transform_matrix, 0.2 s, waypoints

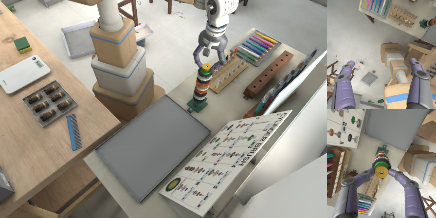R 565 -245 246, 0 0 -100, -100 8 0, 29, tips 0 -23 146, 0 23 147. L 422 214 550, 0 0 -100, 0 -100 0, 126, tips 0 75 146, 0 -74 147. Base. Camera 622 -822 804, -20 51 -83, 93 37 1
right matrix: -0.077 -0.997 0.005 0.565 -0.997 0.077 -0.002 -0.245 0.001 -0.005 -1.000 0.246; gripper: 0.029; thumb: 0.000 -0.023 0.146; index: 0.000 0.023 0.147
left matrix: 1.000 0.000 -0.003 0.422 0.000 -1.000 0.002 0.214 -0.003 -0.002 -1.000 0.550; gripper: 0.126; thumb: 0.000 0.075 0.146; index: 0.000 -0.074 0.147
base: 0.000 0.000 0.000

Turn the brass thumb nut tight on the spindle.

right matrix: -0.069 -0.998 0.002 0.564 -0.998 0.069 -0.004 -0.245 0.004 -0.002 -1.000 0.246; gripper: 0.037; thumb: 0.000 -0.027 0.146; index: 0.000 0.027 0.147
left matrix: 1.000 0.000 -0.002 0.422 0.000 -1.000 0.001 0.214 -0.002 -0.001 -1.000 0.550
base: 0.000 0.000 0.001
